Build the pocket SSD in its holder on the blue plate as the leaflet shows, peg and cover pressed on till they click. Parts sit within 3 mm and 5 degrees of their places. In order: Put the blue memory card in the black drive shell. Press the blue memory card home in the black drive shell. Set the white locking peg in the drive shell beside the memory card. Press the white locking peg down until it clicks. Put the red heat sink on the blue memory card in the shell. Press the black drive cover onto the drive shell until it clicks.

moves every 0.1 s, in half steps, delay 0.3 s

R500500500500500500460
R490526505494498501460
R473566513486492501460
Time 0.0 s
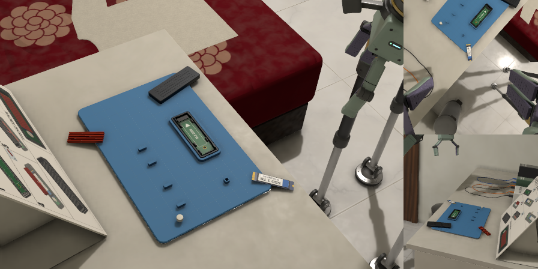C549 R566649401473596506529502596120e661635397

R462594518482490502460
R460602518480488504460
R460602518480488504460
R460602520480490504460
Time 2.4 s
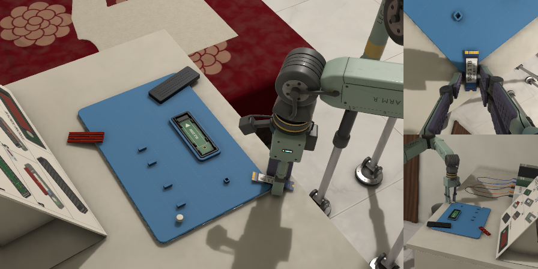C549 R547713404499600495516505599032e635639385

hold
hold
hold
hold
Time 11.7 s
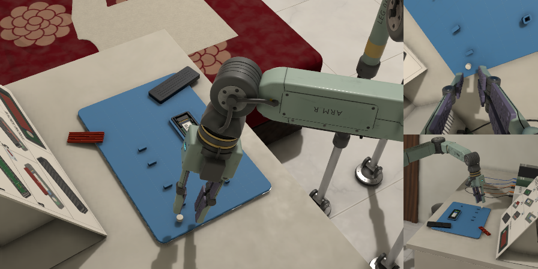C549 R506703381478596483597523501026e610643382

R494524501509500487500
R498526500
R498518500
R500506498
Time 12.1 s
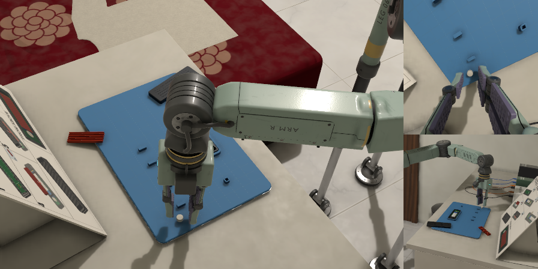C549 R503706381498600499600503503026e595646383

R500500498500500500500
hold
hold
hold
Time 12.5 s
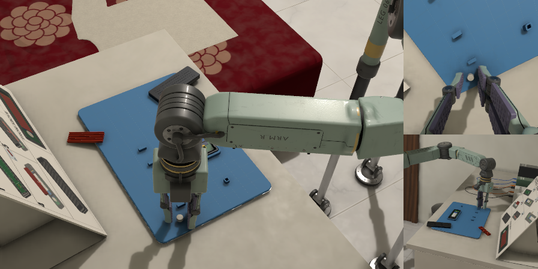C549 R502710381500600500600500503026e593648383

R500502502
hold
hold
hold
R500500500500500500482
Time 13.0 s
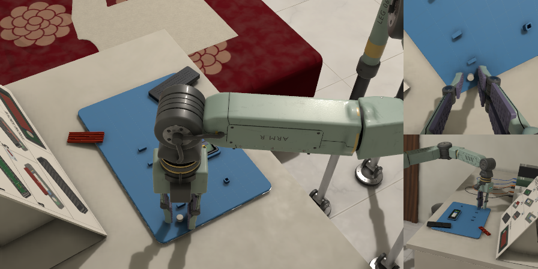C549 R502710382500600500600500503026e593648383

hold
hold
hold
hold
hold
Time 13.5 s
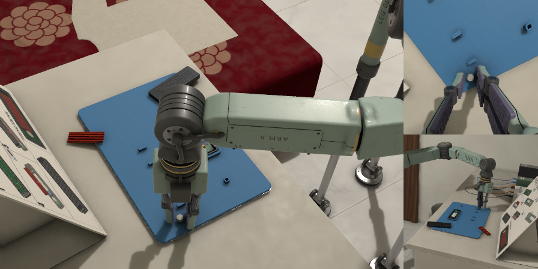C549 R502710382500600500600500503019e593648383

R501490506500498500497
R504474516500494500500
R508466535500486500500
R515470561500476500500
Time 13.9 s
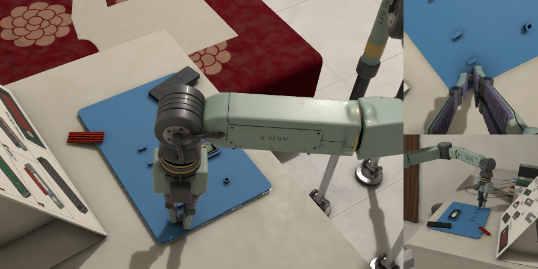C549 R502710382500600500600500503010e593648383

R521480586500464500500
R525490606500454500500
R526498610500452500500
R526504608502456500500
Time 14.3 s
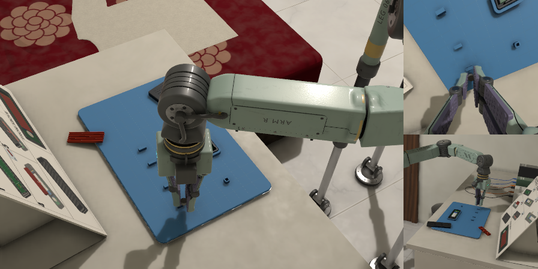C549 R504704389500600500599500513009e594644384

R522510592502466500500
R518516576502480500500
R512516553502490500500
R507508523
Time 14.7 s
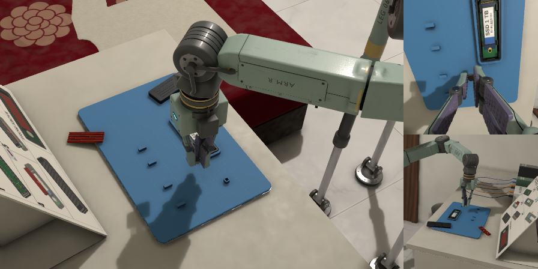C549 R510703411500600499590501544009e596638385

hold
R500500500
hold
R500504500
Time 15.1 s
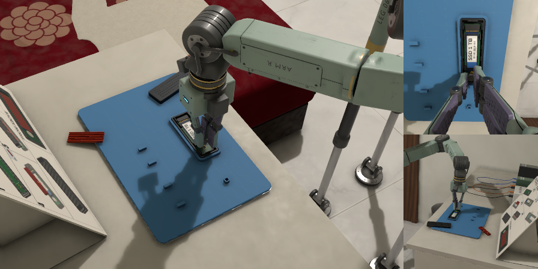C549 R513706422500600500585500553009e595637386

R500510500
R500512500
R500512500
R500508500
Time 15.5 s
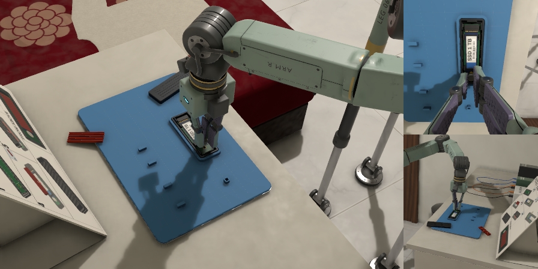C549 R513707422500600500585500553009e595637386

R500504500
hold
hold
R500500500500500498507
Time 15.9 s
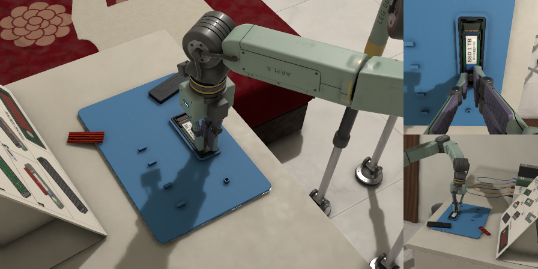C549 R513709422500600500585500553009e595638385

hold
R500502500
hold
R500496500
R500484500
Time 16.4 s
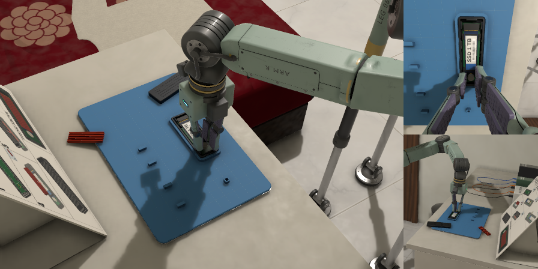C549 R513708422501600500585499553016e594638386

R500482500
R500488500
hold
hold
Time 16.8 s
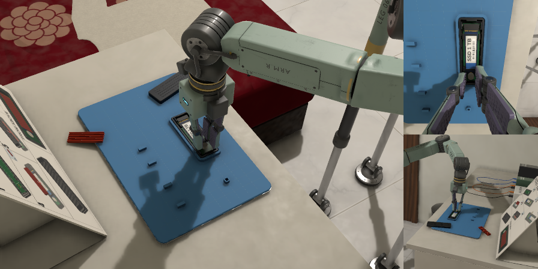C549 R513707422501600500585499553016e595638386

hold
R504504502500500502484
R508506503
R508510503
R504514502
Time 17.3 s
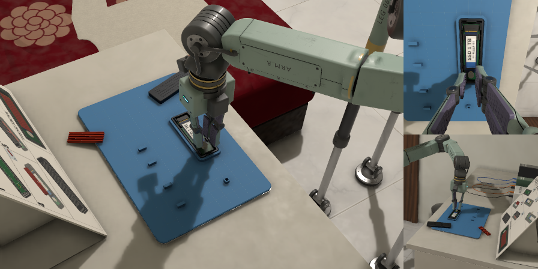C549 R513706422501600500585500553016e595637386

R502518502
R500520500
R500522500
R500526500
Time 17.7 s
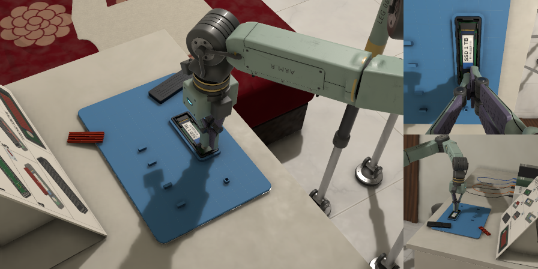C549 R514708423500600500585500553000e596638385

R500526500
R500522500
R500514500
R500506500
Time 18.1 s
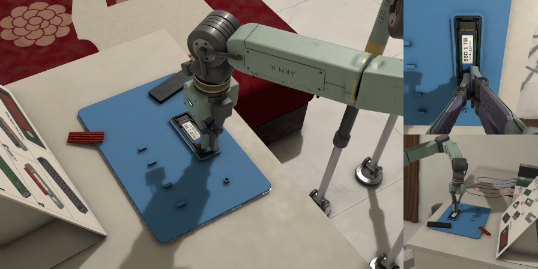C549 R514709423499600500585501553000e596638385

R500504500
hold
hold
hold
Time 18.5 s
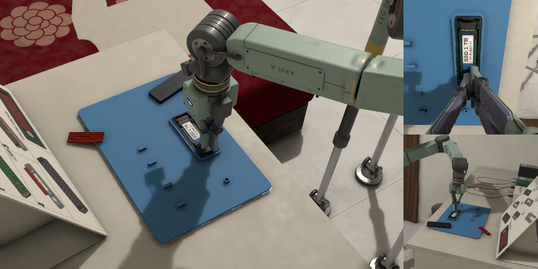C549 R514708423499600500585501553000e596638385

R490490501500492504500
R476478505499484512500
R458476506496472523500
R445484510497462528500
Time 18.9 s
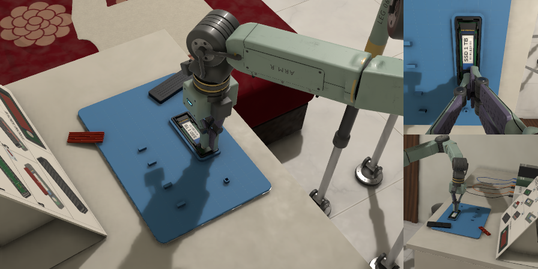C549 R514708423499600500585501553000e596638385

R433494511500456534500e490498503
R429500512500454538500e489524493
R427502512502452542500e485542490
R427500514507454544500e481536494
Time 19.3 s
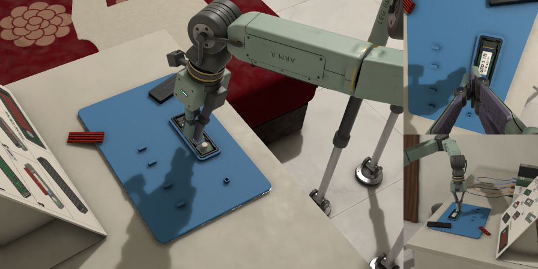C549 R505704425484599497570514570000e596635386

R425500514511454545500
R427500514513456545500
R427500512517458546500
R431500511519462544500
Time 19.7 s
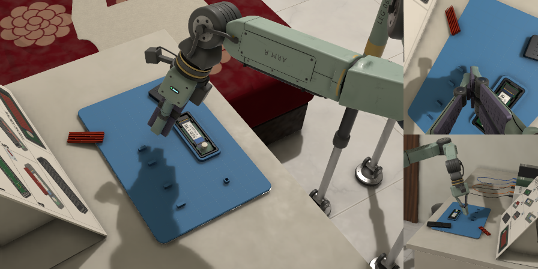C549 R489704427458590489536527589000e592641385

R457500509513476529500
hold
hold
hold
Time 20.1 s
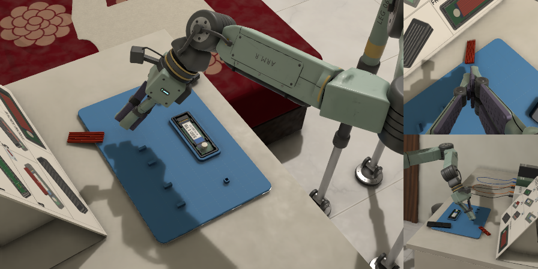C549 R475704430437576484501521598000e586648385

hold
hold
R528498495492516483500
R555498490484530465500
R569494487481538458500
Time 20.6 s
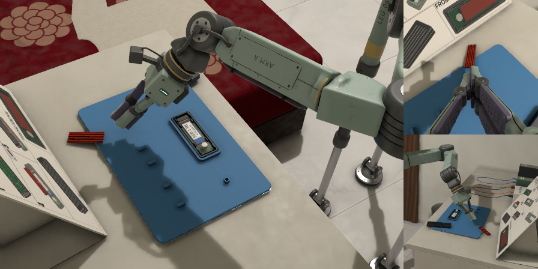C549 R474704430435574484499520598000e586650385

R571496486485540457500
R569498489487542457500
R571496488491544457500
R571496488493546456500e512494499
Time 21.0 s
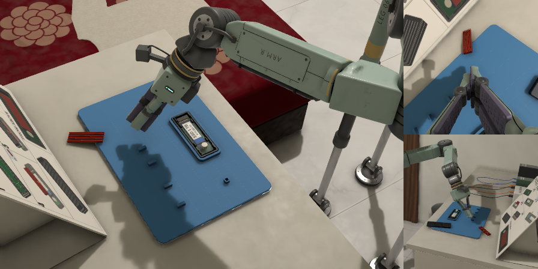C549 R483704428447584487520527594000e590642386

R571496486498548458500
R571496488500548460500
R567496489502546464500
R557504492503538470500
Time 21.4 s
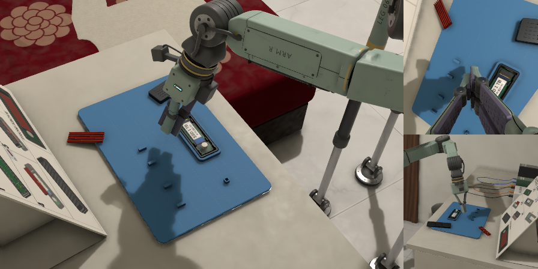C549 R498703426471595493555523580000e594638386

R542514494504528477500
R522524498502514486500
R506526499
R500526500
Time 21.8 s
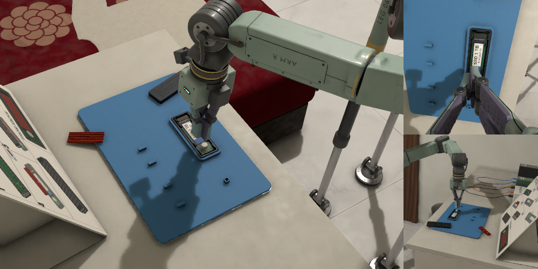C549 R511702423494600499581505558000e596639385

R500522498
R500518500
R500520500
R500528500
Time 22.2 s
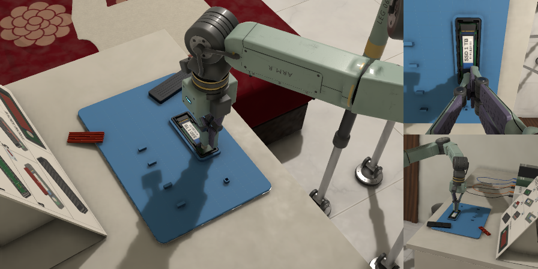C549 R514708423500600500585499553000e595641384

R500534500
R500536500
R500538500
hold
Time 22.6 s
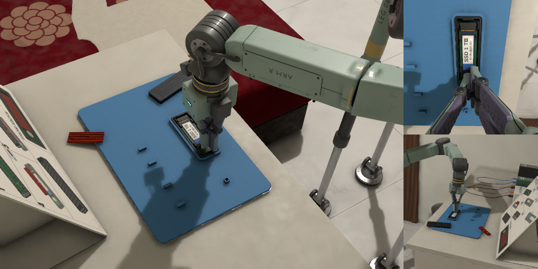C549 R514709423500600500585500553000e595642384

hold
R500532500
R500526500
R500516500
R500506500
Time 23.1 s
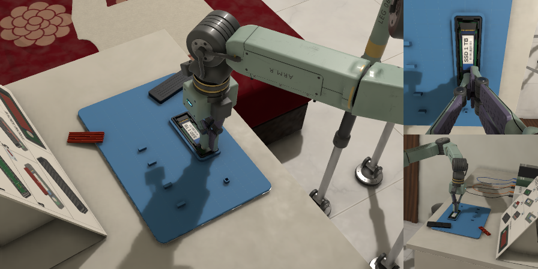C549 R514709423499600499585501553000e595642384

R500504500
hold
hold
R490490503499494506500
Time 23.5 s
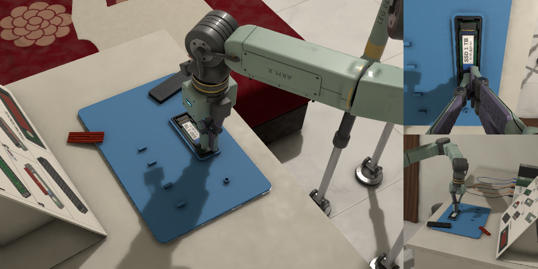C549 R514709423500600500585500553000e595642384

R476476505497484512500
R460476506496472523500
R445484508497464530500
R435494511500458534500
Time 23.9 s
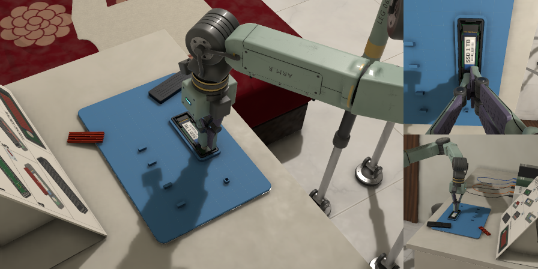C549 R513707423497600499583502555000e595641384

R429500512500454538500
R427502514504452542500
R427500514507454544500
R427500512511456543500
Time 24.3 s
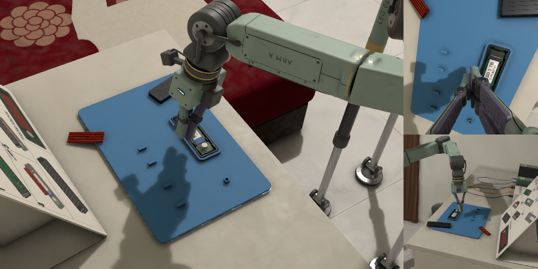C549 R501704425477597494563519576000e594639385

R427500514513456545500
R427500512517458546500
R433500513517462544500
R457500509513476529500
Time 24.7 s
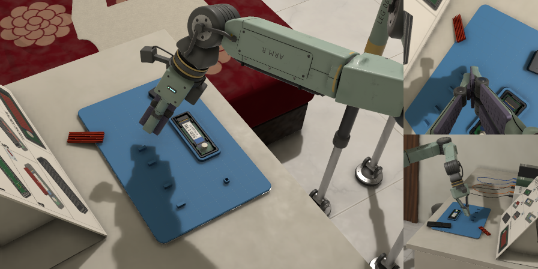C549 R485705428452587488527528592000e591640386

R482500504
R498500498500498504500
hold
hold
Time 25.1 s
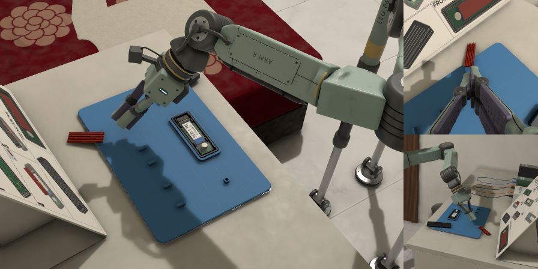C549 R474704430436575484500521598000e585647386

hold
hold
R485504496504500481534
R469506493510500465500
R461504494514500458500
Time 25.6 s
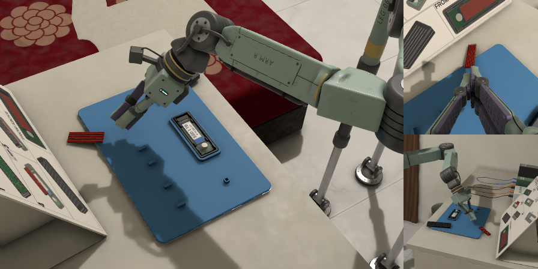C549 R474704430435574483499521598000e585648386

R465504496514502458500
R465502496514502458500
R463504496514500458500
R463506496514500458500
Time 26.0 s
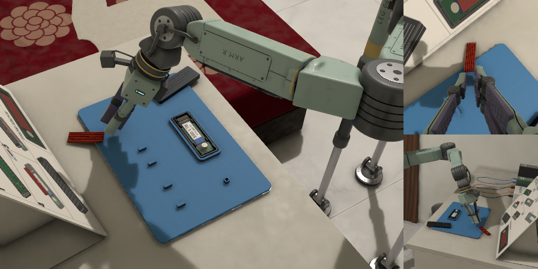C549 R468706429454588489503514599018e577646390

R463504494514500458500
R467504493512500461500
R469504493510500465500
R473508495509500471500
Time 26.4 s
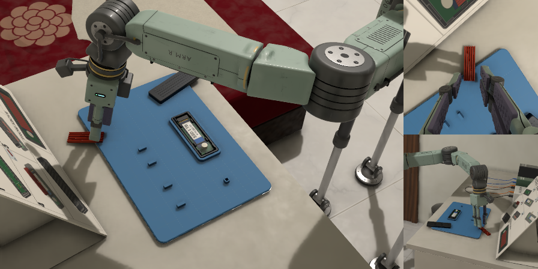C549 R461706428484599499507502600034e560647400

R479514494507500475500
R489520495504500485500
R498526498501498494500
R502520496
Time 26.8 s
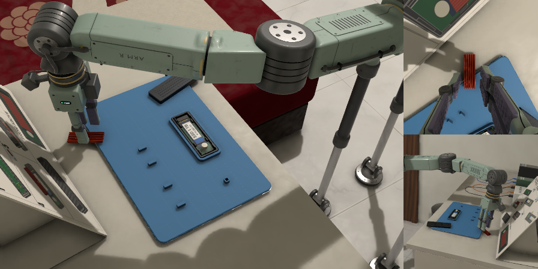C549 R455708427509599508507492599034e542652419

hold
hold
hold
hold
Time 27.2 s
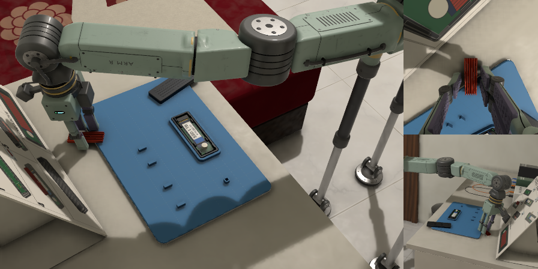C549 R454712427514599510506489599034e536656427

R500500500500500500483
hold
hold
hold
hold
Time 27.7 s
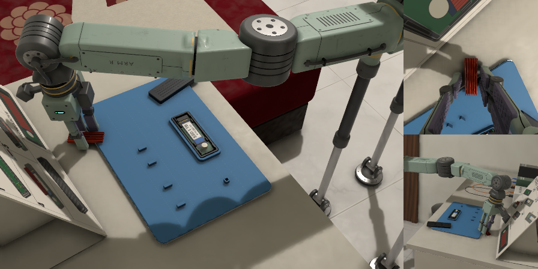C549 R454712427514599509506490599030e536656427

hold
R500498500500500500495
R506486501500504500500
R516468502500508502500
R538462502500518504500
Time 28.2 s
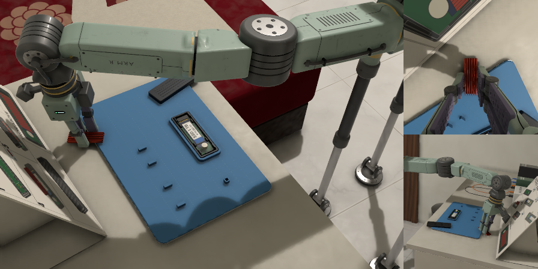C549 R454712427514599509506490599021e536656427

R565466503501532508500
R587482507503546510500
R604490509501558510500
R612496510501566510500
